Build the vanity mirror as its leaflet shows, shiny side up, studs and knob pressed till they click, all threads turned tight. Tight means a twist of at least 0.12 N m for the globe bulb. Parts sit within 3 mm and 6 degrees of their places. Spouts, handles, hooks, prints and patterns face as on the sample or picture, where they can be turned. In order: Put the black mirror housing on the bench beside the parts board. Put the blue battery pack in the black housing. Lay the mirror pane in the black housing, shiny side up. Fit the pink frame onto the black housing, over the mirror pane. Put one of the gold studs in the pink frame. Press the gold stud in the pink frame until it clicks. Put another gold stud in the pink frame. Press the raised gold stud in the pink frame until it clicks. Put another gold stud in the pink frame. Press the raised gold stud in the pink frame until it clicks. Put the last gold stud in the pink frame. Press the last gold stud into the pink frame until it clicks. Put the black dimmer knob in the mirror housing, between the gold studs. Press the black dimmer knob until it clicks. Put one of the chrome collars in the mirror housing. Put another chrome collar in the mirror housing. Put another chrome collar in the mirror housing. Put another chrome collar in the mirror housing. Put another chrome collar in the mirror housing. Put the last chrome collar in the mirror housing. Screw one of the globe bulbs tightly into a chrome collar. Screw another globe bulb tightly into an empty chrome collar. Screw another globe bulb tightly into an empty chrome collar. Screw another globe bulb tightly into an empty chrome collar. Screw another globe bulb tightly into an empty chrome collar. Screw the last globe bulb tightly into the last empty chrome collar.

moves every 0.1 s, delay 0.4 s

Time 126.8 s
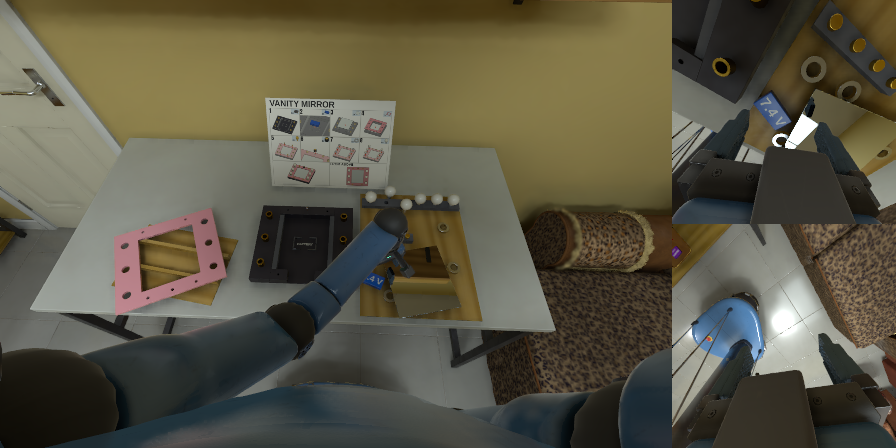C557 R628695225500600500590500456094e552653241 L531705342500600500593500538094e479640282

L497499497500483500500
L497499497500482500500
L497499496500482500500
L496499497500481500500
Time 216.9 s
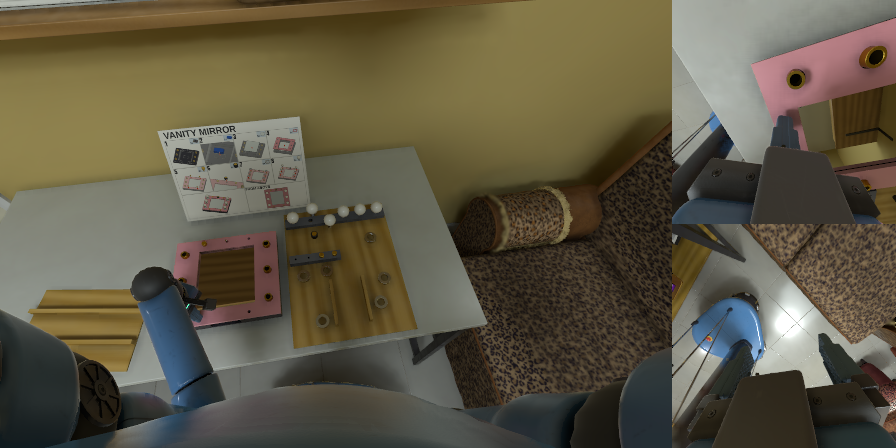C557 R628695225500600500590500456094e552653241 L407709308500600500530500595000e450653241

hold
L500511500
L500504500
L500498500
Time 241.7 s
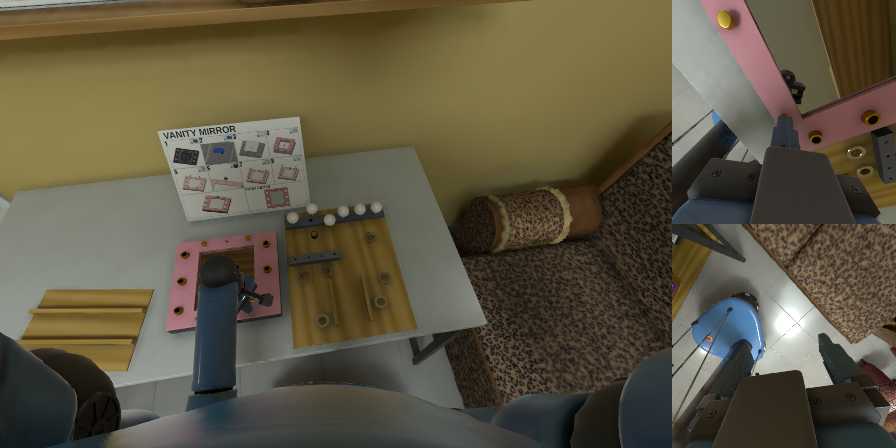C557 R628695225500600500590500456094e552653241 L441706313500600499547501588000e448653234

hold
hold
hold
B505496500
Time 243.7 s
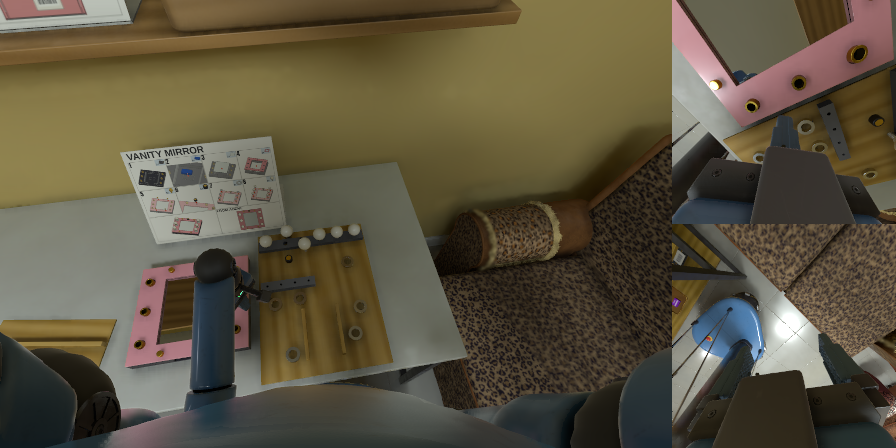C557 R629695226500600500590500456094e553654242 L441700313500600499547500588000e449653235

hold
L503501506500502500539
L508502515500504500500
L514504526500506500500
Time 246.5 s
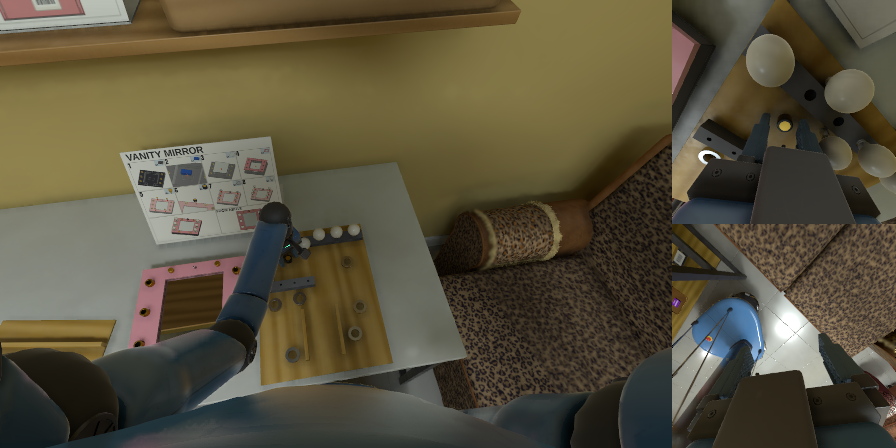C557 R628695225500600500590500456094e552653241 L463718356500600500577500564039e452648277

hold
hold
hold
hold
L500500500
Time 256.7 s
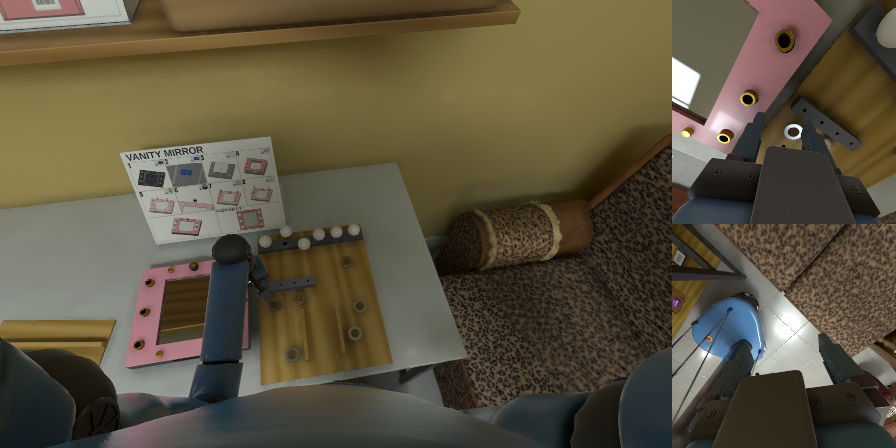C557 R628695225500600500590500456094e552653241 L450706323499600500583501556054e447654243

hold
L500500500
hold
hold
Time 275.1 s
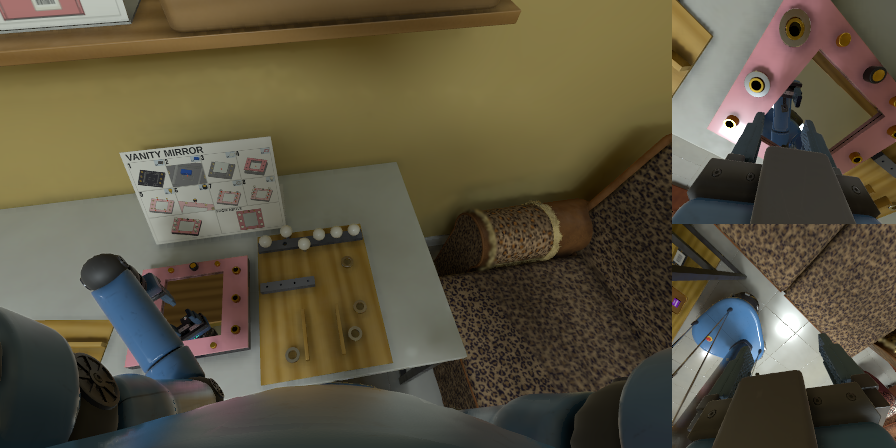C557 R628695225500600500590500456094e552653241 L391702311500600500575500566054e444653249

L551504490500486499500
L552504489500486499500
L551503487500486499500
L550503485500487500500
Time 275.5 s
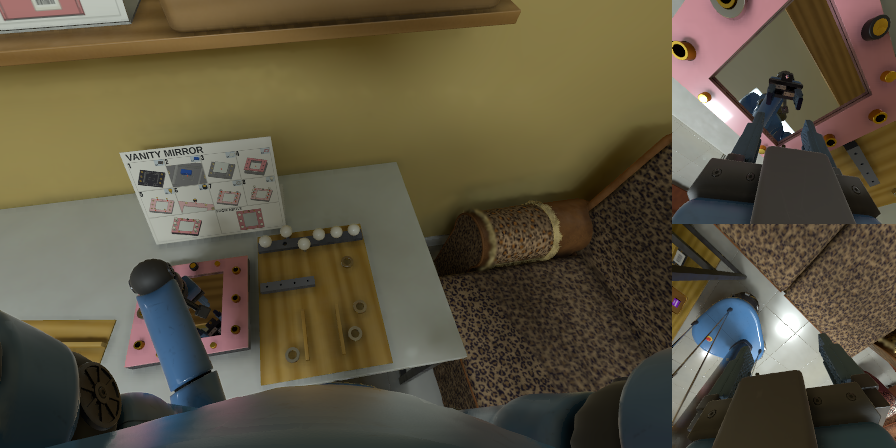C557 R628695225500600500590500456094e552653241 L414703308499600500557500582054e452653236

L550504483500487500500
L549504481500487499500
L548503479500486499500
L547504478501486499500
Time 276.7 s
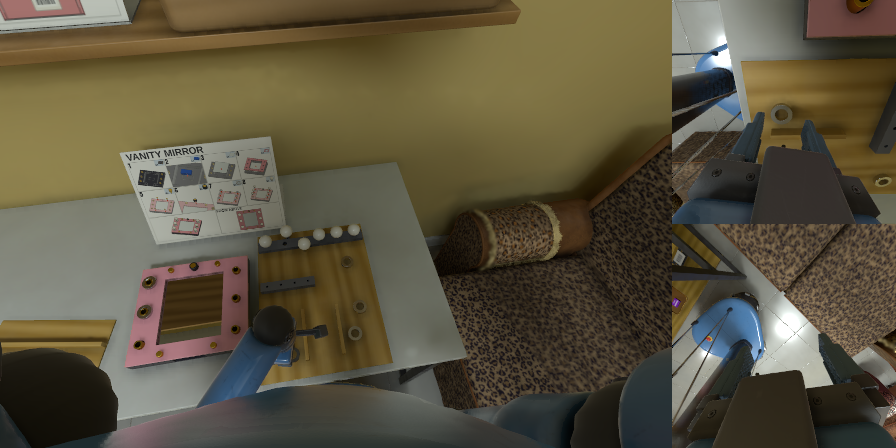C557 R628695225500600500590500456094e552653241 L472709286499600500503500600054e430648218

L500509500
L501514501
L501517501
L500515500
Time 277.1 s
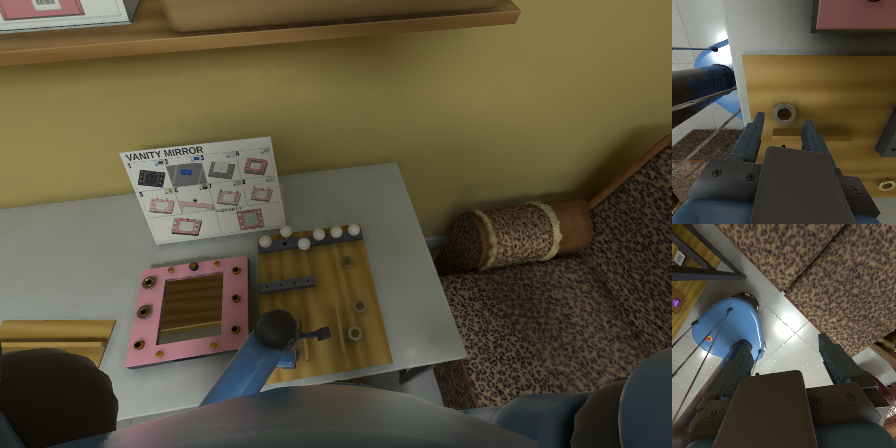C557 R628695225500600500590500456094e552653241 L472711286500600500502500600054e430648218

L500510500
L500505500
hold
hold
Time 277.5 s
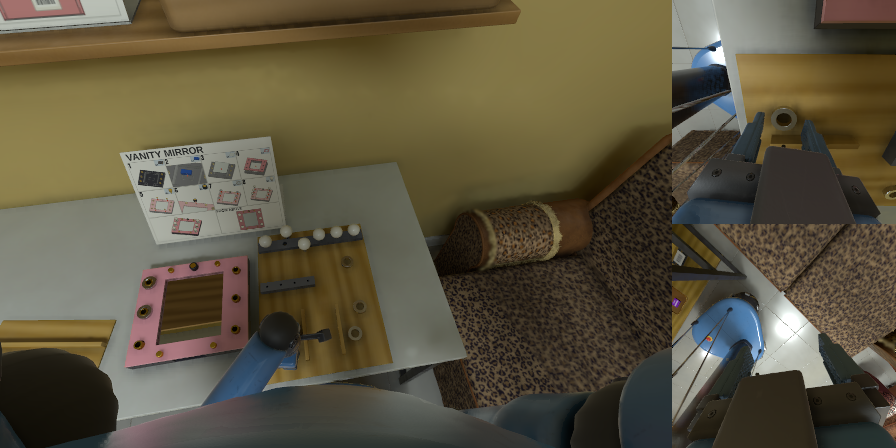C557 R628695225500600500590500456094e552653241 L473716286500600500502500600054e431648219

L500500500500500500460
L500500500500500500460
L500500500500500500460
L500499500500500500460
L500499500500500500462
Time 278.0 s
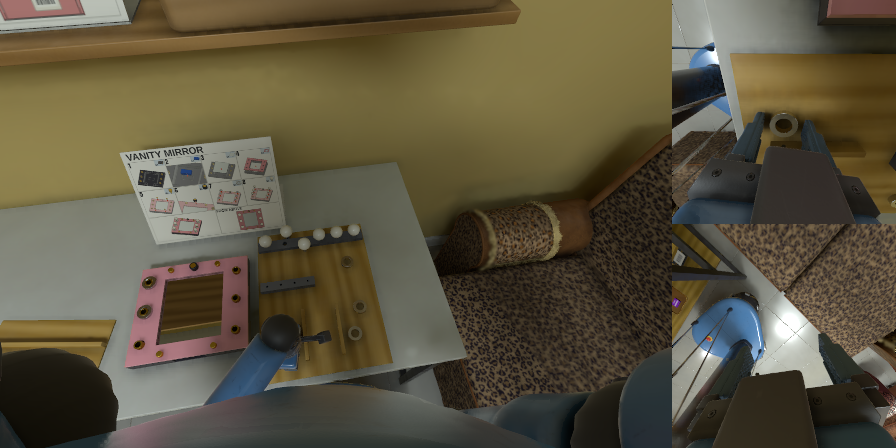C557 R628695225500600500590500456094e552653241 L473719286500600500503500600054e431648219

hold
L500499500
L500493500
L500484500
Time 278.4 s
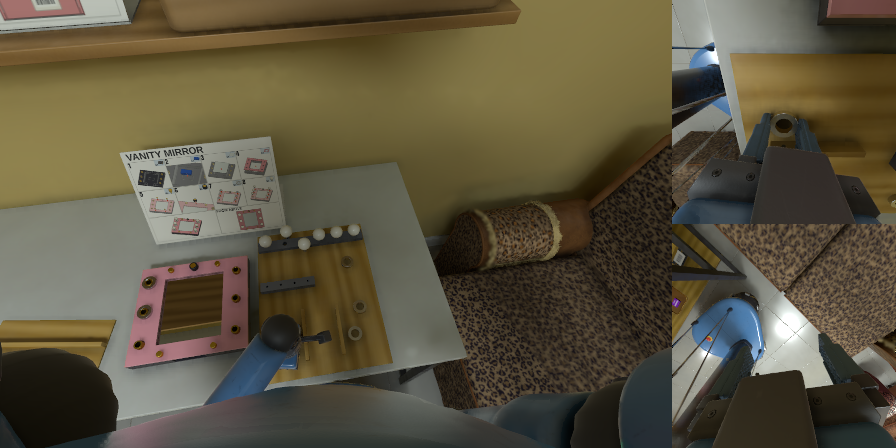C557 R628695225500600500590500456094e552653241 L473719286500600500503500600037e431648219

L499472502
L496465506
L487474521
L477487536500500501500
L469495542501499502500
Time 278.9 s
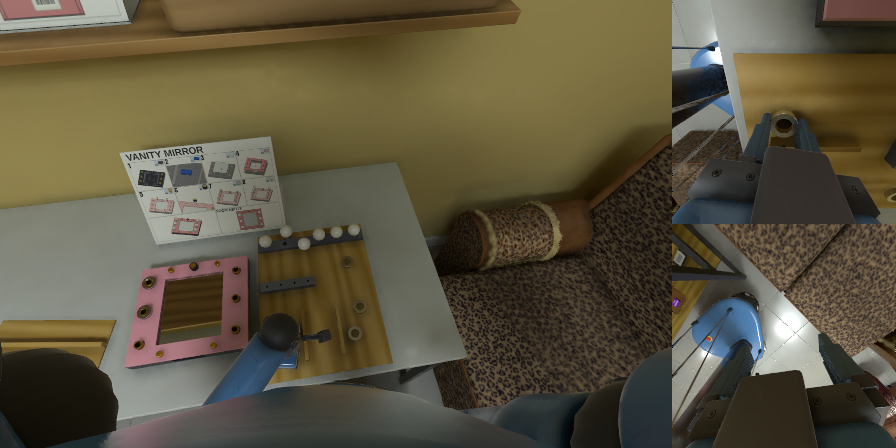C557 R628695225500600500590500456094e552653241 L473714286500600500503500600037e431648218

L464498541502499503500
L459499537502500503500
L454499531501500503500
L451499524501500503500
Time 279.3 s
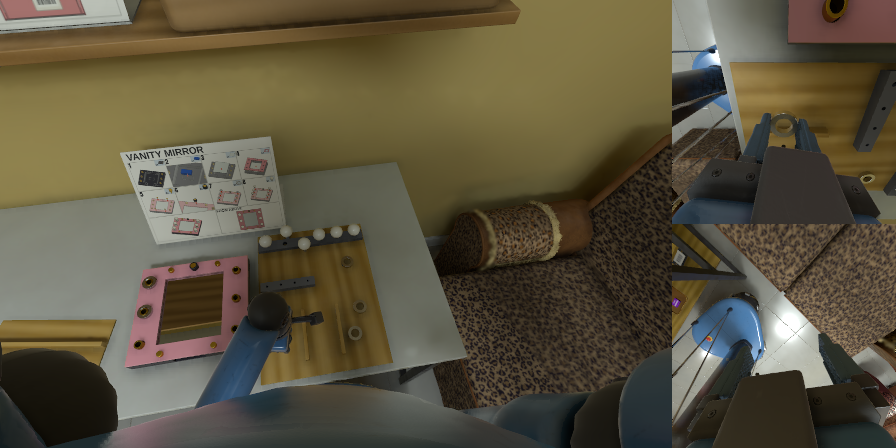C557 R628695225500600500590500456094e552653242 L465704298500600500502500600037e440650223

L449499519
L447500513502499502500
L446500508502499503500
L445499501501500503500
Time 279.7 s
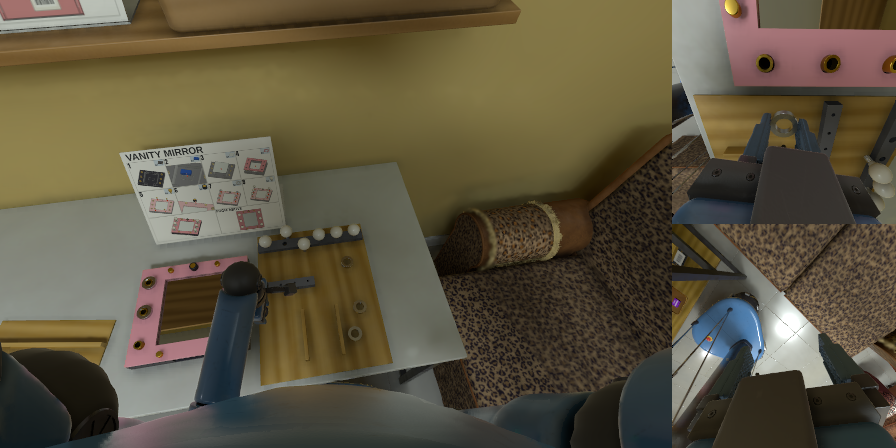C557 R628695225500600500590500456094e552653241 L447704312496600502502498600037e447653232

L445499496501500503500
L447499490
L448499485501499503500
L449499479501499503500
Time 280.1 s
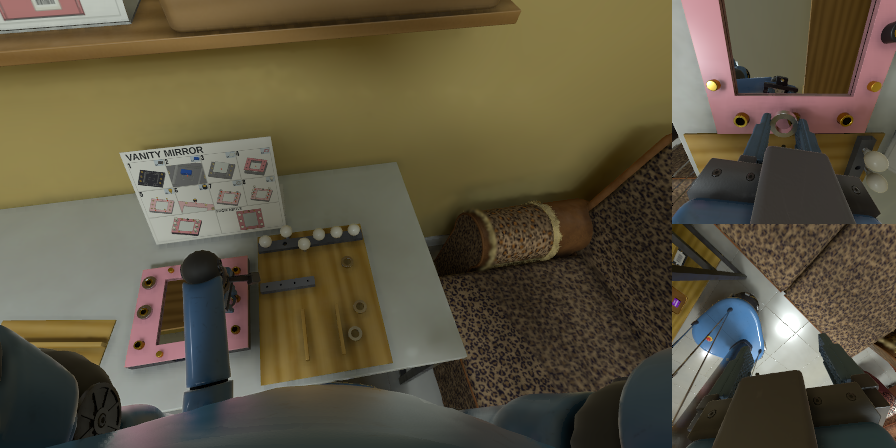C557 R628695225500600500590500456094e552653241 L423703317494600504501496600037e449653239

L452499474
L456499469501500502500
L459499466501500503500
L464500464
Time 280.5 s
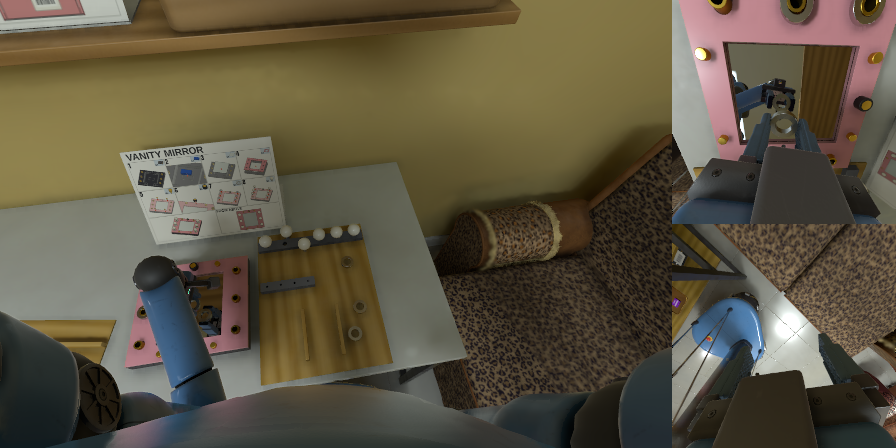C557 R628695225500600500590500456094e552653241 L403703313492599506500494600037e449653242

L470502467500499502500
L481508478500499502500
L491513490
L497509497
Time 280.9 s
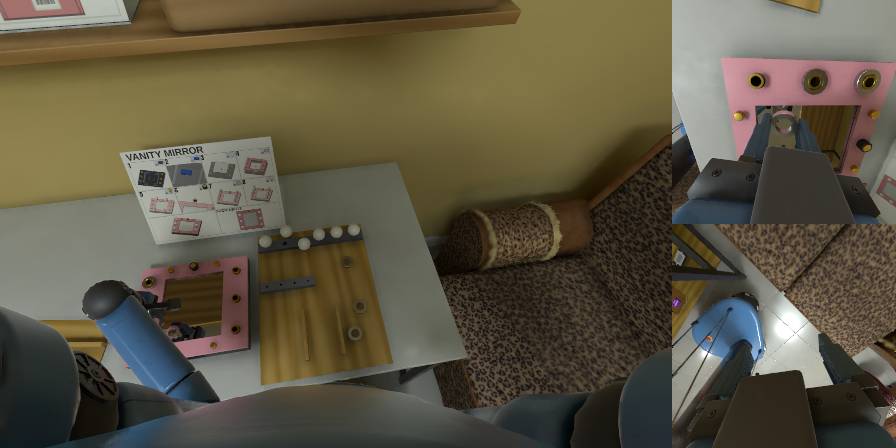C557 R628695225500600500590500456094e552653241 L383702300489599508500492600037e450653243

L500503499
hold
hold
L500504500
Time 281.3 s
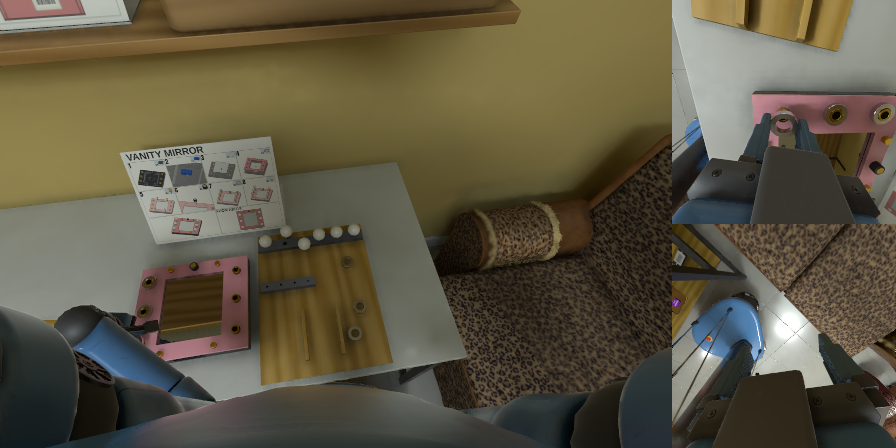C557 R628695225500600500590500456094e552653241 L374706290487599508500492600037e450653244

L500507499
L500506499
L499504500
L498502501
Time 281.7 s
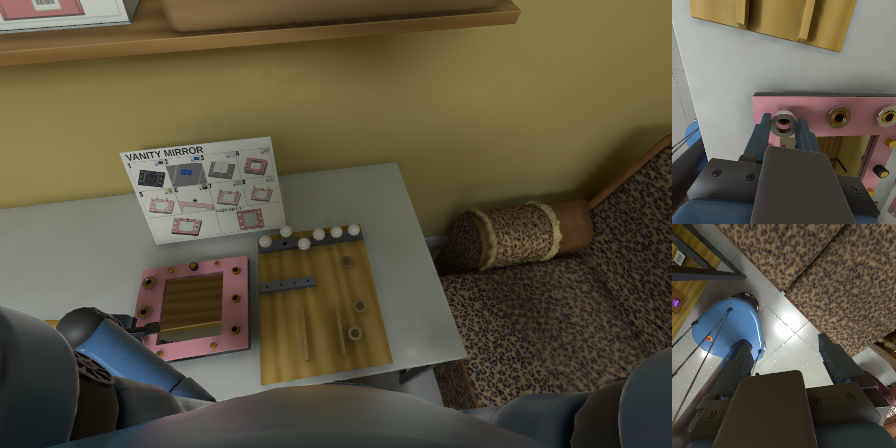C557 R628695225500600500590500456094e552653241 L374706290487599508500492600037e450653244

L497502502
L496502503
L496503502500500500500
L498504501498500497500
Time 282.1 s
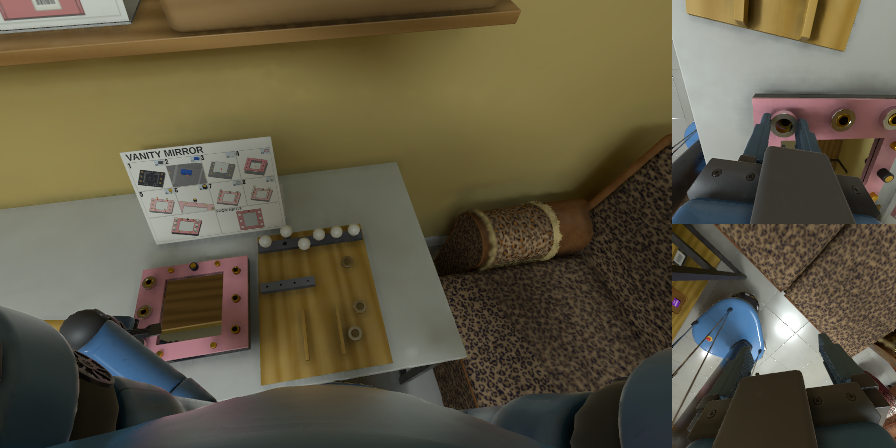C557 R628695225500600500590500456094e552653241 L374708290487599508500492600037e450653244

L499503500496500494500
L499503500495500492500
L500504499495500492500
L500502499497500495500
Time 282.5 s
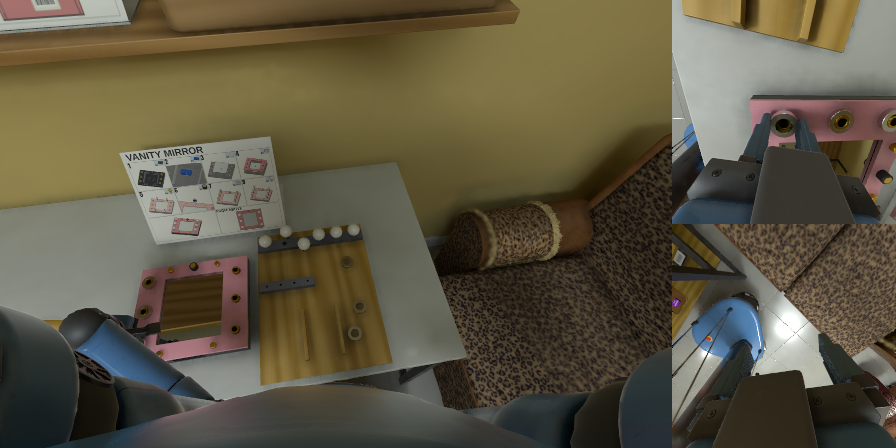C557 R628695225500600500590500456094e552653241 L373709290488599507499493600037e448654245

hold
hold
L500500500500500500514
hold
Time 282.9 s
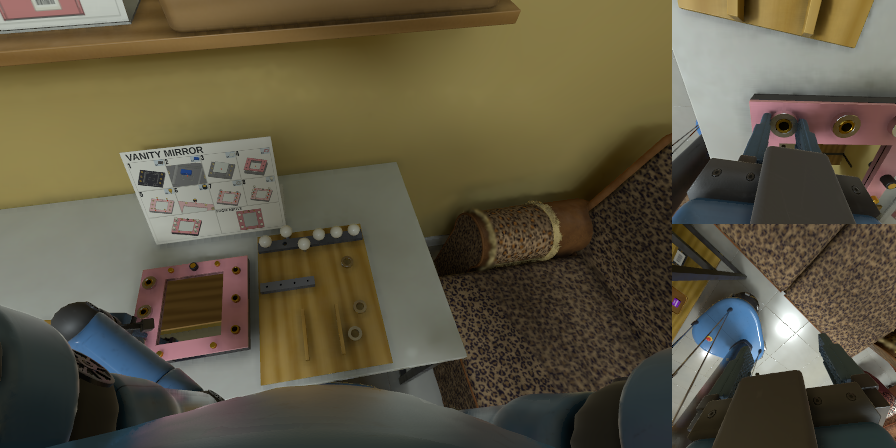C557 R628695225500600500590500456094e552653241 L374711290499600501499499600037e443653248

hold
hold
hold
hold
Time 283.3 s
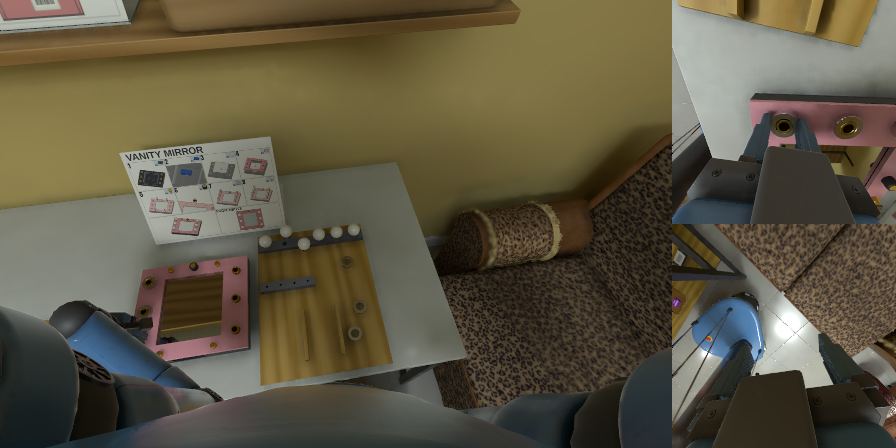C557 R628695225500600500590500456094e552653241 L373711290500600500499500600037e442653249

L500493499
L501485500500500500503
L506477503500501500500
L514473507500502500500
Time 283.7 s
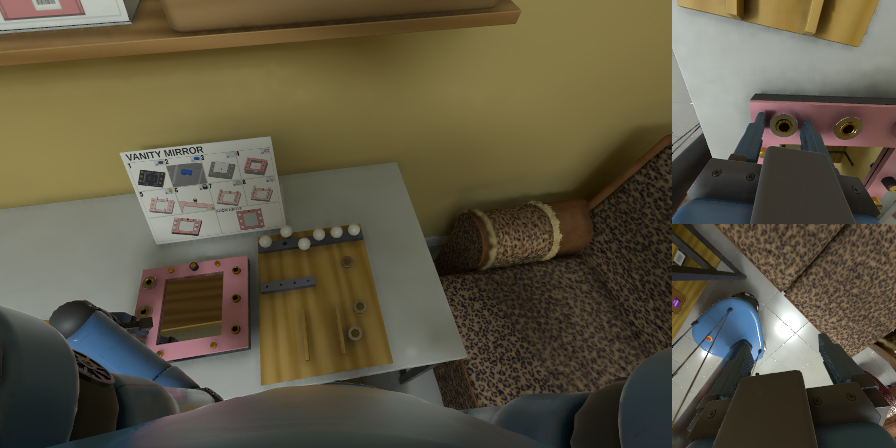C557 R628695225500600500590500456094e552653241 L374711290500600500499500600051e442653249

L528482513500503500500
L541496518500505500500
L546502520500506500500
L546502521500506500500
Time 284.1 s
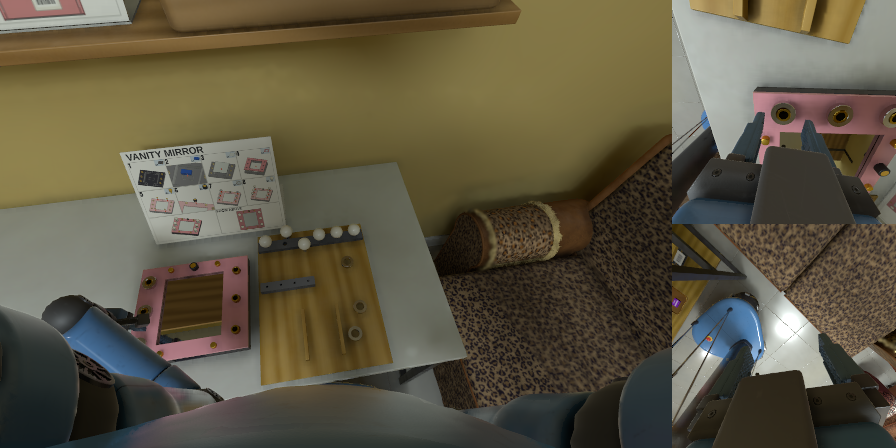C557 R628695225500600500590500456094e552653241 L377702292500600500500500600054e443653248

L546503521500505500500
L546503521500505499500
L546503522501506499500
L546503522501506499500
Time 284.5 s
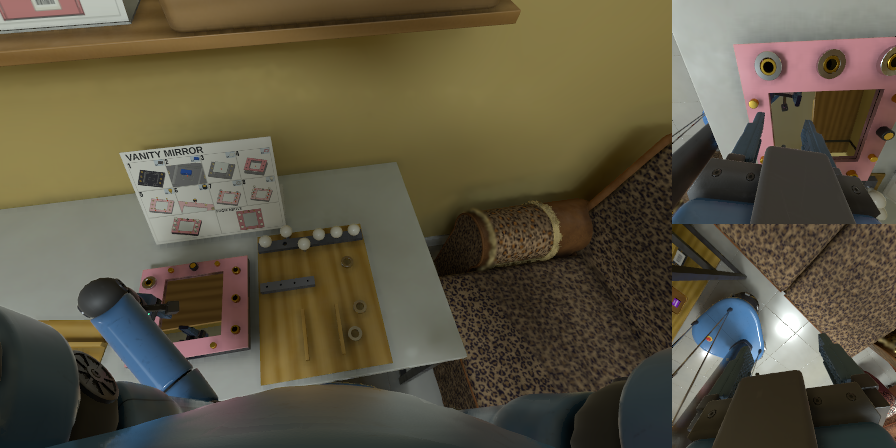C557 R628695225500600500590500456094e552653241 L393701299499600500508500600054e449654244

L546503521500505499500
L547503521500505500500
L547503522500506500500
L546503522500506499500
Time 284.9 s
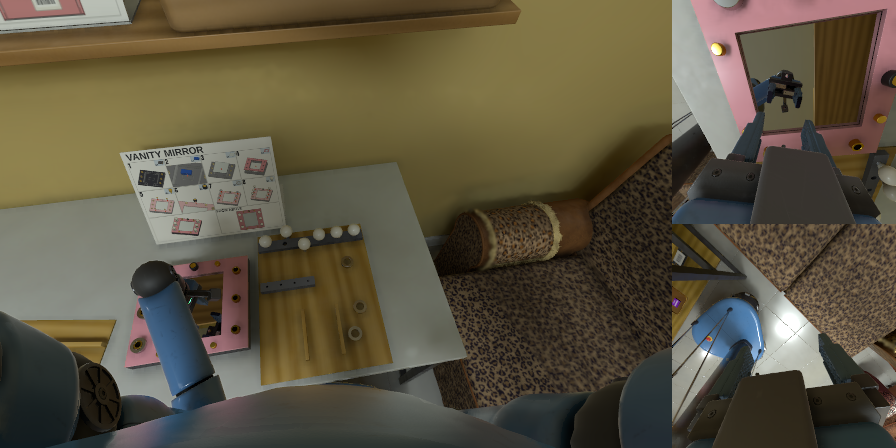C557 R628695225500600500590500456094e552653241 L414702309499600500516500599054e451653239

L546502522501505499500
L546502522501505499500
L546503522500506499500
L547503522500506499500
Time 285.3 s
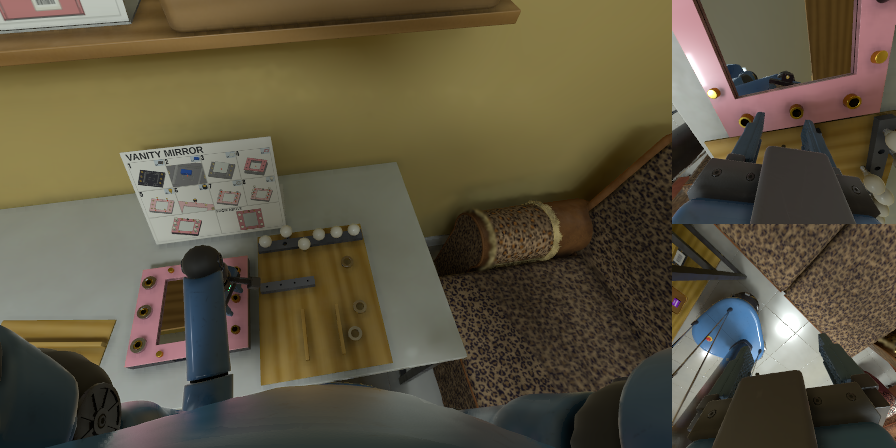C557 R628695225500600500590500456094e552653241 L437703319499600499525501597054e448653241

L547502523500506499500
L546502523500505499500
L546502522501505499500
L547503522501506499500
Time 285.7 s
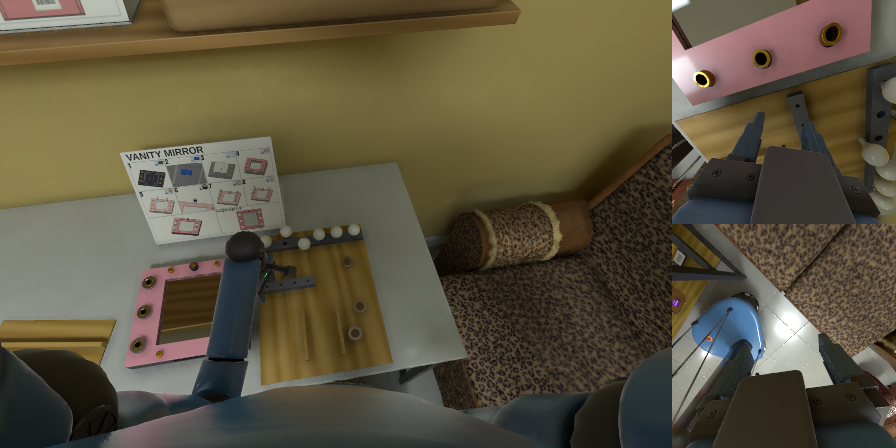C557 R628695225500600500590500456094e552653241 L457704328499600500534501594054e448653250

L547502522500506500500
L546502522500505500500
L546502522500505499500
L545502521500506499500
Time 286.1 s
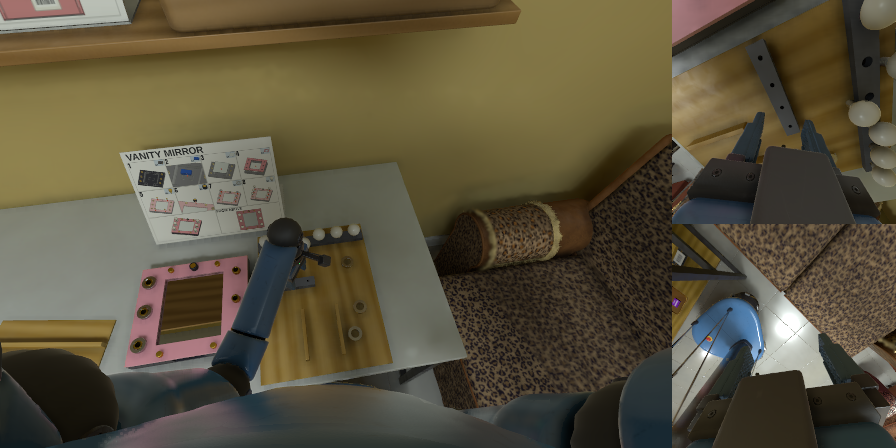C557 R628695225500600500590500456094e552653241 L475705337500600500540500591054e451652259

L542503519501506499500
L536504517501504499500
L523507511500502500500
L511510505500501500500
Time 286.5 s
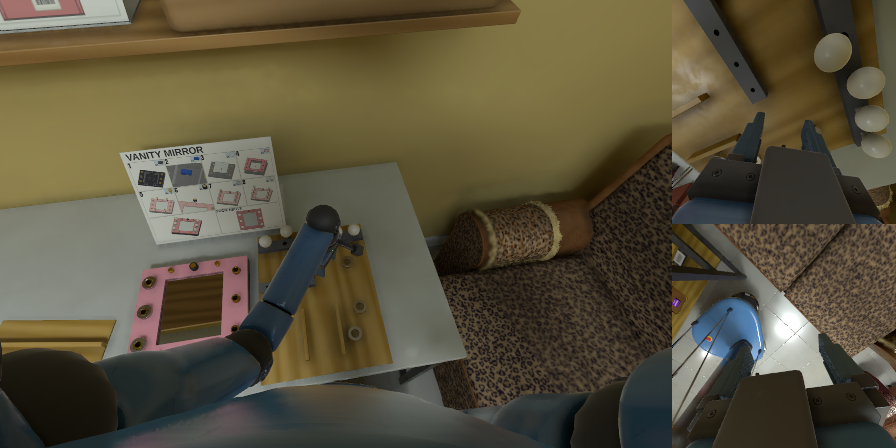C557 R628695225500600500590500456094e552653241 L498707347499600500549501587054e463647276

L504507502
hold
L499500500
hold
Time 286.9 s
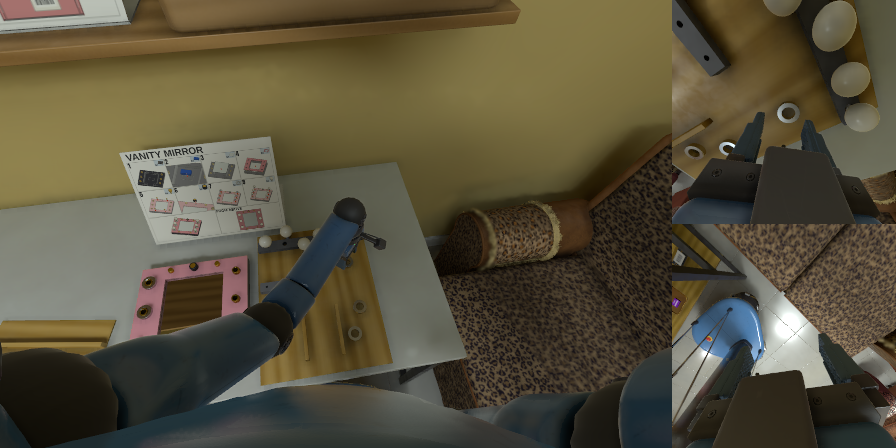C557 R628695225500600500590500456094e552653241 L509710352499600500553501585054e469642284

hold
hold
L500504500
L499508501
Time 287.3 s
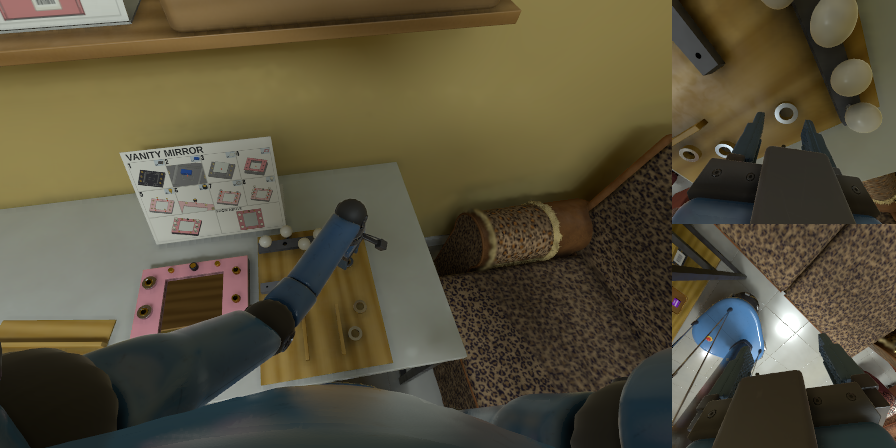C557 R628695225500600500590500456094e552653241 L509711353500600500553500585054e470642284

L499513503
L499517504
L500515502
L500510501
L500505500
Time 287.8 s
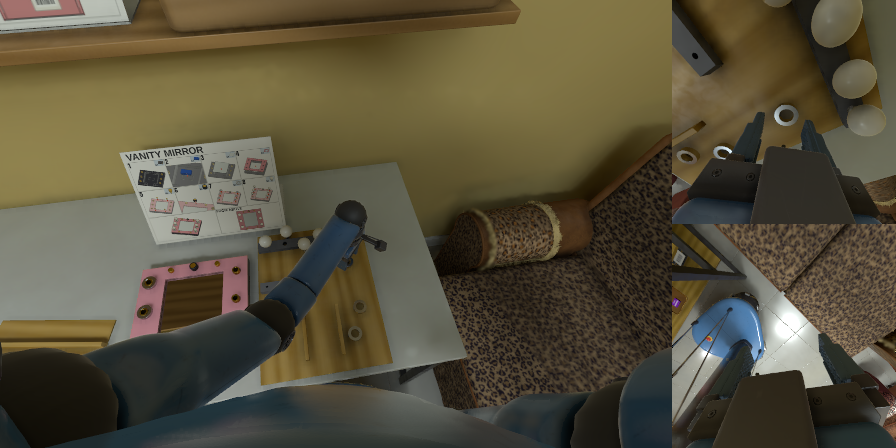C557 R628695225500600500590500456094e552653241 L509713353500600500553500585054e470641285

hold
hold
L500499499500501500460
L500500500500501500460
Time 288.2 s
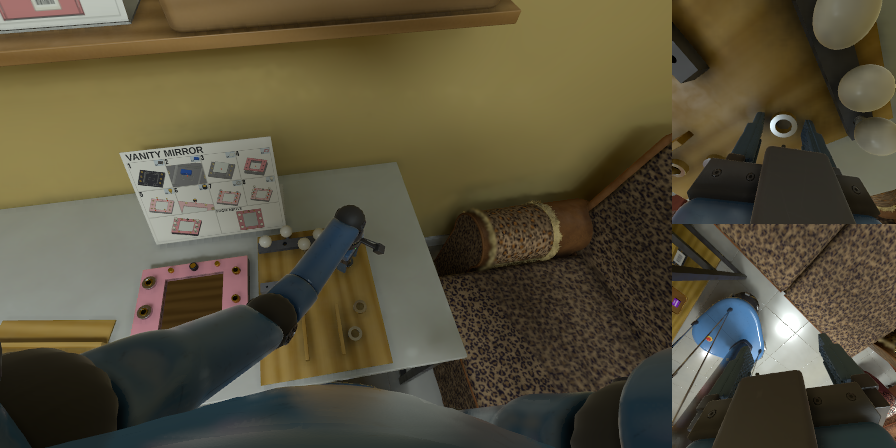C557 R628695225500600500590500456094e552653241 L509719354500600500553500585054e471640287

L500500500500500500460
hold
L500500500500500500460
L500500500500500500490
